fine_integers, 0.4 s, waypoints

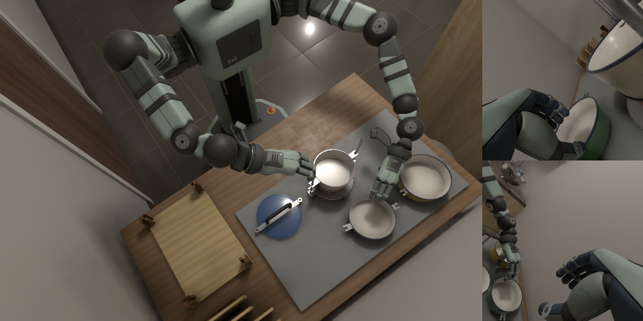R 587 -88 345, 23 33 -91, 53 75 41, 40, tips 13 13 104, 17 66 105, 3 66 105, -10 66 103. L 679 130 88, 24 -38 -89, -48 75 -45, 39, tips 13 -14 105, 18 -65 105, 3 -65 105, -10 -65 103. Base. Camera 802 -250 1031, -41 8 -91, 48 87 -14
58675,-8808,34526,8958,28184,5978,3960,1263,1333,10415,1734,6552,10540,334,6554,10506,-1019,6601,10255,67947,13028,8764,-8283,28195,-6690,3878,1272,-1384,10456,1797,-6532,10504,291,-6512,10504,-1018,-6518,10258,0,0,0

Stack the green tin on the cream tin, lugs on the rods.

58621,-8796,34562,8953,28183,5975,4008,1289,1396,10420,1737,6544,10542,330,6586,10506,-1022,6582,10252,67982,12927,7516,-8321,28174,-6693,3445,1272,-1784,10456,1797,-6232,10504,291,-6212,10504,-1018,-6118,10258,-3,3,-1
